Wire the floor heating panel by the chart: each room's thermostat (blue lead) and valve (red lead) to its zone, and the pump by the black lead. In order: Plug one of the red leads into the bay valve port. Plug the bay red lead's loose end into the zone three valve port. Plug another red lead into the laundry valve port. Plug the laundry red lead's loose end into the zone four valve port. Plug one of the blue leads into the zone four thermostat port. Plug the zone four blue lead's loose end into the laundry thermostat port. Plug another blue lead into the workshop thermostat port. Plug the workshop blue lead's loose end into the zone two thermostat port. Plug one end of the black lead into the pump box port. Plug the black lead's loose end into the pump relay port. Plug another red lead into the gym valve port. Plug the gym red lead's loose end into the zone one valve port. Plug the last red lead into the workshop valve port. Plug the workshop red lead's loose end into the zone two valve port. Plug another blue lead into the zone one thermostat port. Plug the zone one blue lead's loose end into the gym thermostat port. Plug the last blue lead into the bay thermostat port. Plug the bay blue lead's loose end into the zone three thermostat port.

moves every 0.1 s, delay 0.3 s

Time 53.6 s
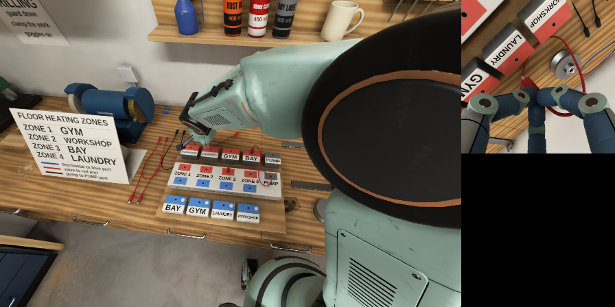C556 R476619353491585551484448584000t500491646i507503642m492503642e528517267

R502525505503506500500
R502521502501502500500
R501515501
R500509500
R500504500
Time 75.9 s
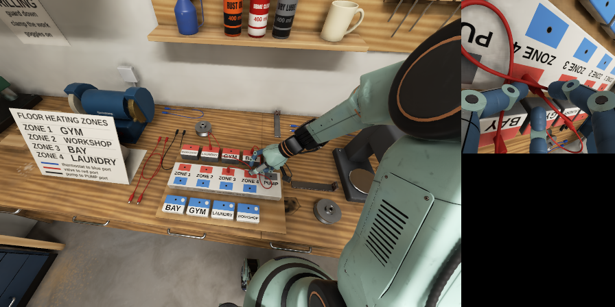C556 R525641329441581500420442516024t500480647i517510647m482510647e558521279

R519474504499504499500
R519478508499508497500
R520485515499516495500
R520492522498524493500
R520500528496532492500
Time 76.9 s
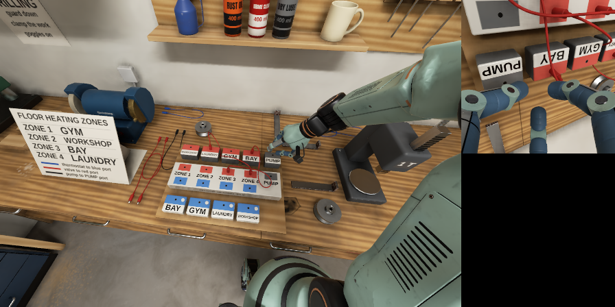C556 R546627345461589522436457564024t500480647i517510647m483511647e560514266

R525515530488540494500
R526516529487540496500
R526517529486540498500
R527518529486540500500
R528518529487540502500
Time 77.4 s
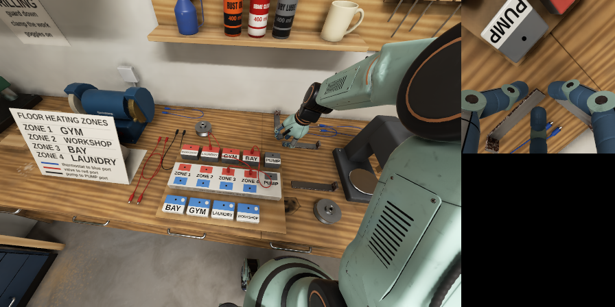C556 R560634361490598520495480598024t500480647i517510647m483511647e559520278

R529517529487541504500
R528517529488540506500
R528517528490539508500
R528514528491540510500
R529511529493541511500
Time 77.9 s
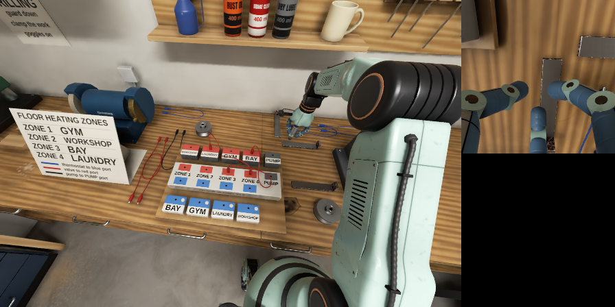C556 R575643376493600498565506576024t500480647i517510647m483511647e565540299

R529505529495541512500
R528498529497540513500
R525494526500535512500
R521495523501531511500
R515499517502523508500
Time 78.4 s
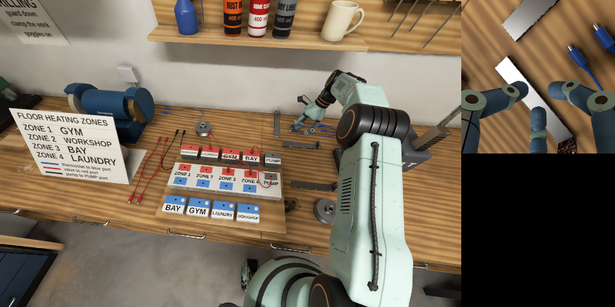C556 R590648391470595497595530510024t500480647i517510647m483511647e580569311

R510504512502516505500
R505505507502509503500
R502506503
R501504501
hold
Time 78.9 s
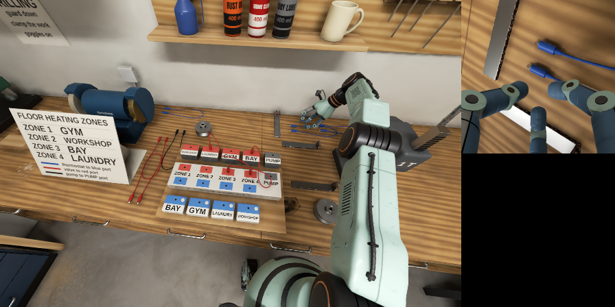C556 R598648400458590514584544469024t500480647i517510647m483511647e590584312

hold
Rt500494500
hold
hold
hold
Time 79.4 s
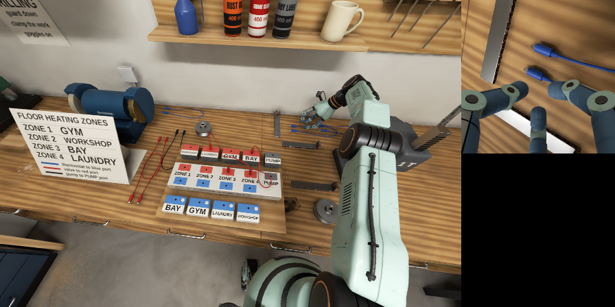C556 R599649401458589516584545469024t500480647i517510647m483511647e591585312

hold
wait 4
R497505501
R494512502
R490519502
R489524503
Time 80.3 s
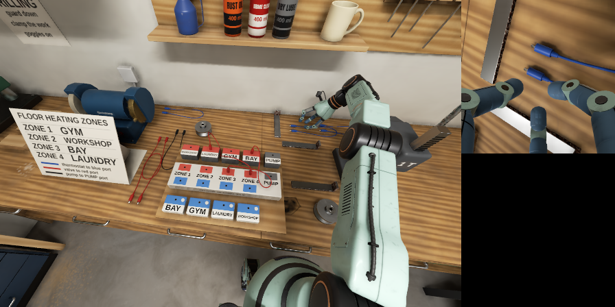C556 R599649401458589516584545469028t500474647i517510647m483511647e591584312

R491523503
R494521502
R497516501
R498511500
R500506500
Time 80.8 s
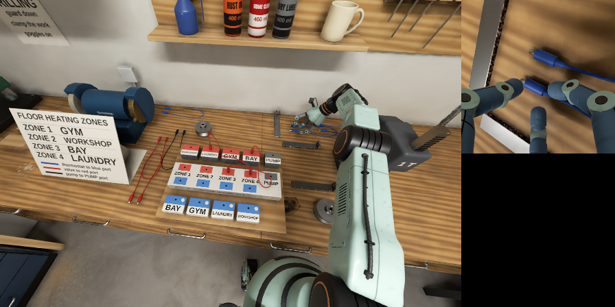C556 R594660402458589515584545469028t500474647i517510647m483511647e589588313

R500506500
hold
hold
Ri491497501m509497501
Ri485493494m515493494
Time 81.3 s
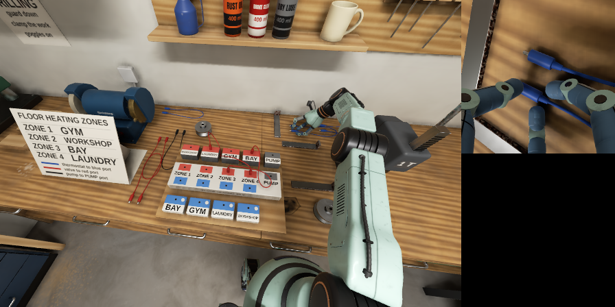C555 R594664402458589516584545469026t500474647i517508646m483508646e588590314

Ri487494494m513495495
R499503501i495499497m504499498
Ri496502499m504501499
Rt500500499m504500499
Ri494500499m505499499
hold
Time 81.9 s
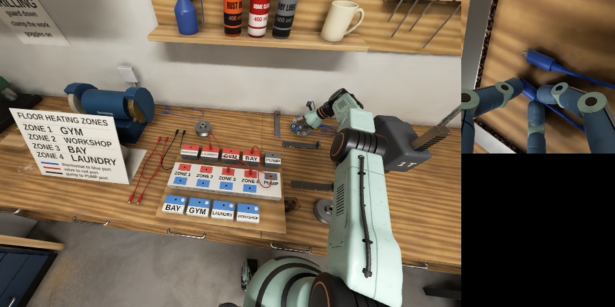C556 R593665402458589516584545469014t500474647i509503644m491503644e588591314

hold
R500496500
R499489500
R500481500
R500477500
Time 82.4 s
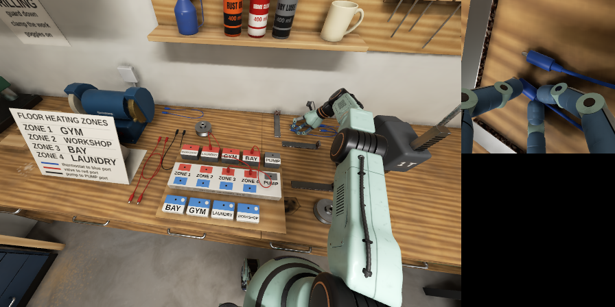C556 R593665402458589516584545469014t500474646i509503645m491503645e588591314

R500484500
R500494500
hold
hold
Rt500505501i492498497m508498497
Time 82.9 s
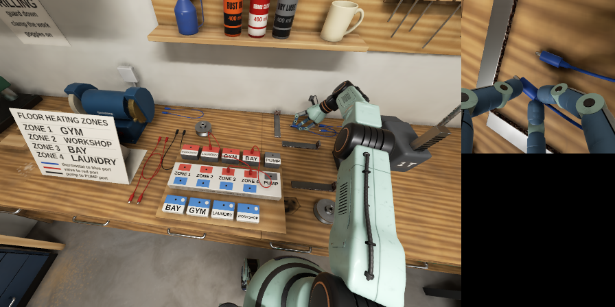C556 R593656402458589516584545469014t500474646i508503645m491503645e588586313

Ri491497496m509497496
Ri490496495m510496495
Ri489497495m511496495
hold
Ri490498495m511497495
hold
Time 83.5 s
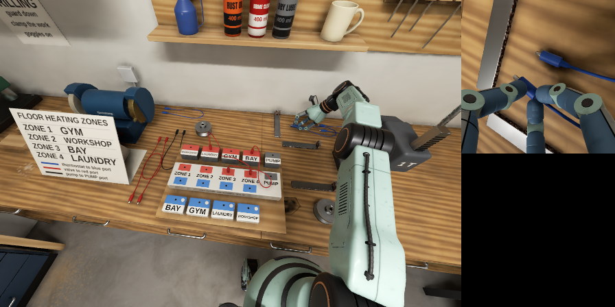C556 R593656402458589516584545469010t500478647i508501645m491501645e588586313

hold
hold
Rt500508500i488496492m512498492
Rm513497492
hold
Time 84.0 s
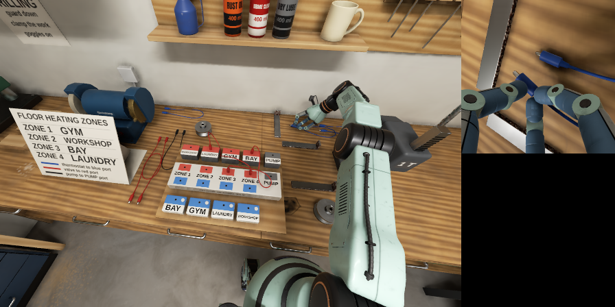C556 R593656402458589516584545469007t500479647i506501645m493499645e588586313

Rt500506498i488497492m513498492
Rt500507497
Rt500508496
Rt500507497m512498493
hold
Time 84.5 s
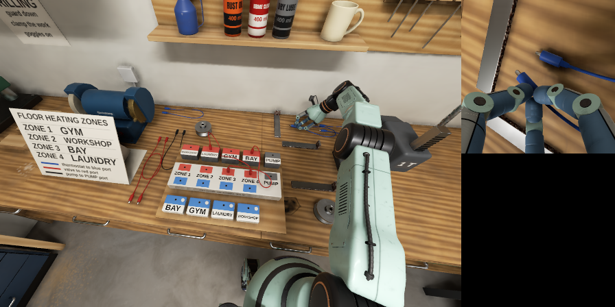C556 R593656402458589516584545469002t500486647i506500644m493499644e588586313

hold
hold
Rt500498501
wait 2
Rt500505500
Rt500508499
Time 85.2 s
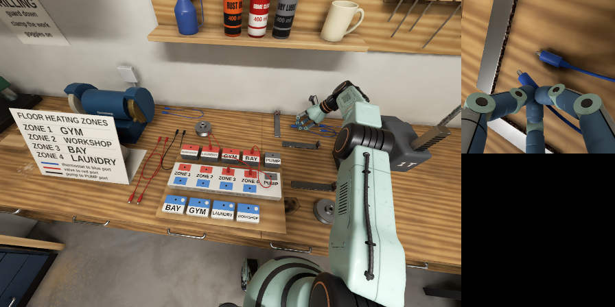C556 R593656402458589516584545469001t500488646i506501644m493500644e588586313

Rt500511498
Rt500512497
Rt500512496
Rt500510494i488493492m512495492
hold
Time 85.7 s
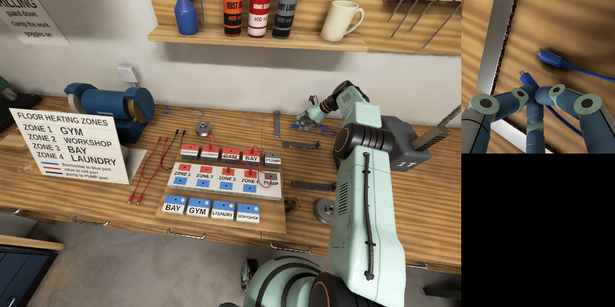C556 R593656402458589516584545469000t500490648i506502645m493500645e588586313

hold
Rt500498500
Rt500498500
hold
Rt500501498i488496492m512497492
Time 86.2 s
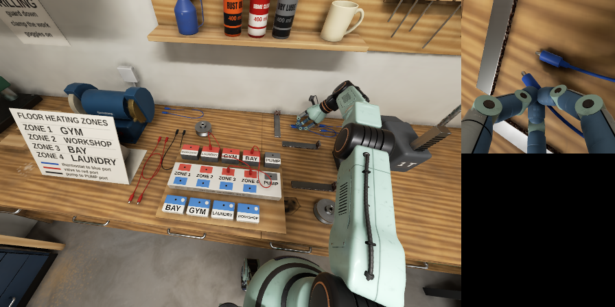C556 R593656402458589516584545469000t500492647i506503645m493502645e588586313

R500499500t500503498m512498493
R500497499t500504497
R500493496499500499500
R500487489498501498500t500501500
R499481481498501496500
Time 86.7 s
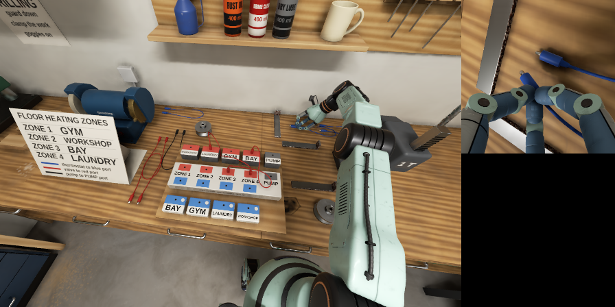C556 R593656402458589516584545469001t500489647i506501644m493500644e588586313

R499475469497501492500
R499471461495502490500t500503499
R499470455494502489500t500504499
R500470452494502488500t500506498
R499470451493502488500
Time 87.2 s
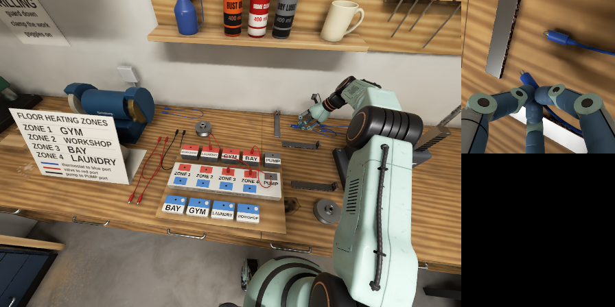C556 R593649394464592513586539466001t500488647i507501644m493500644e585565308

R499470452493503488500
R499471453493502489500
R499471453492502489500
R500471452492502488500
R500471452492502488500
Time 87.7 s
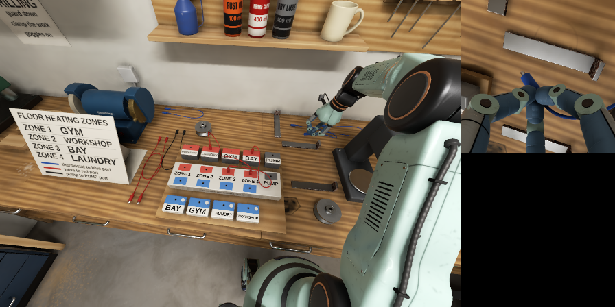C556 R593633369484599505590517459000t500490647i507502644m493501644e576534292

R499471453492503489500
R499470452492503489500
R500471453492502489500
R500471453492502489500
R499471452491502488500
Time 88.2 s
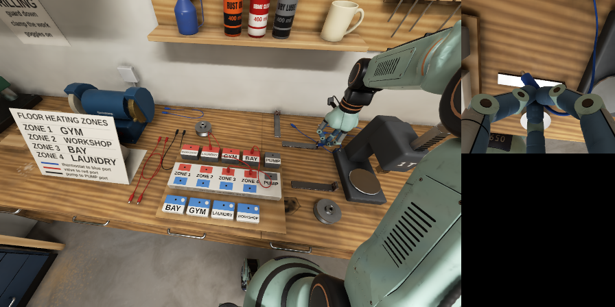C556 R593617343505600493589493455000t500490647i507502644m493501644e566517272

R499471453491503488500
R500471454491503489500
R500471453491502489500
R499473456492502490500
R496475459492502490500
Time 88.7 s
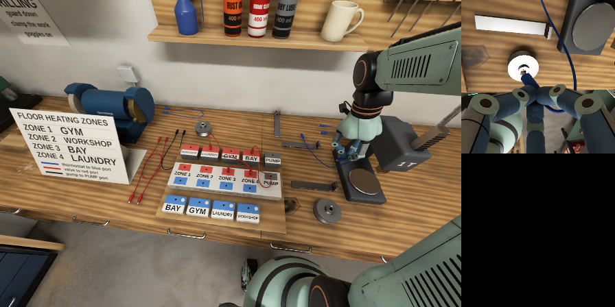C556 R593602317525595480583469454000t500490647i507502644m493501644e558508252

R489483471493501492500
R482492484493500493500
R473503500495498495500
R465512513497497498500
R459518521497497499500
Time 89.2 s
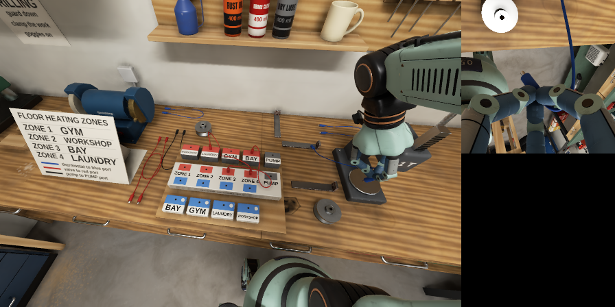C555 R591589294540586468574449457000t500490647i507502644m493501644e554505234

R456521526498497499500
R455522528499496500500
R455522527499496501500
R455523527499496501500
R455523528499496500500
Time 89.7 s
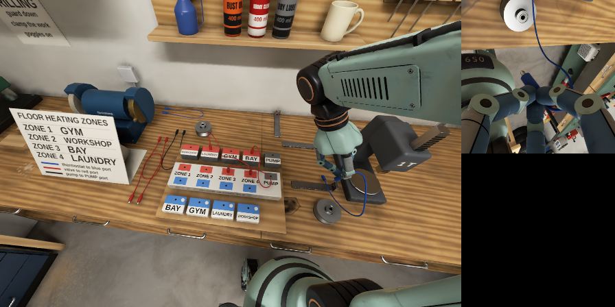C556 R572595300547581465573442464000t500490647i507502644m493501644e553507245

R456522528500495500500
R456522527500495500500
R456522526499496500500
R456522523499497500500
R459521512500497499500
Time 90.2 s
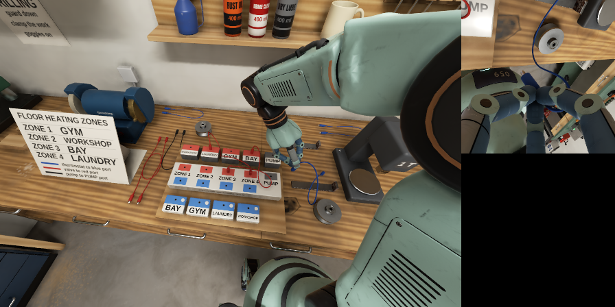C556 R548607315551580467575441472000t500490647i507502644m493501644e543513265

R465520499500498497500
R471520487500499496500
R477520480499500496500
R484523479499500496500
R490525482500501497500
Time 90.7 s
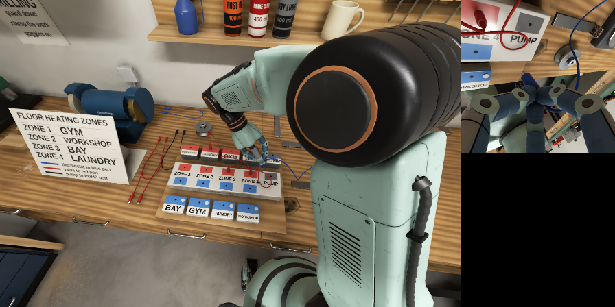C556 R526618323555577469575438477000t500490647i507502644m493501644e529524279

R496525489
R499522496
R500517499
R500510500500500500500
R500505500
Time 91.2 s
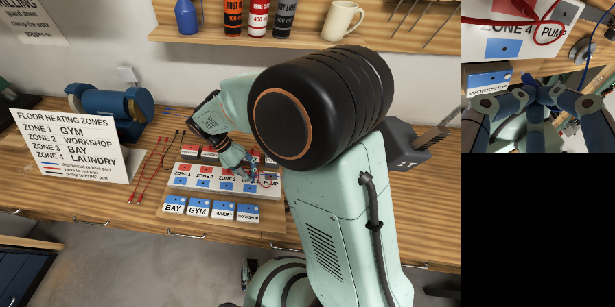C556 R519630314560573468570433478000t500490647i507502644m493501644e521529281

hold
hold
hold
hold
hold
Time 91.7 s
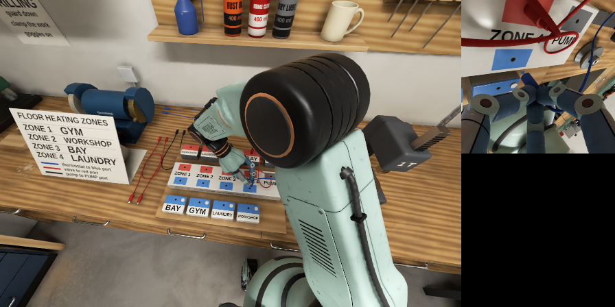C556 R518636314560573468570433478000t500490647i507502644m493501644e520531283

hold
hold
hold
hold
hold
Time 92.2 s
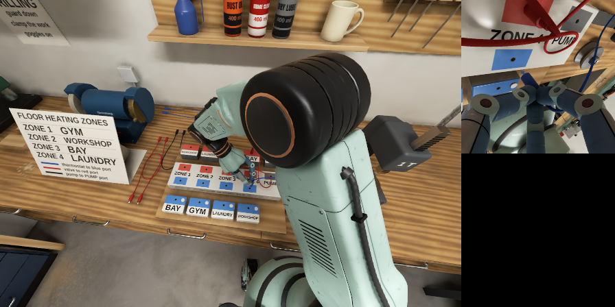C556 R518636314560573468570433478000t500490647i507502644m493501644e520531283

hold
hold
hold
hold
hold
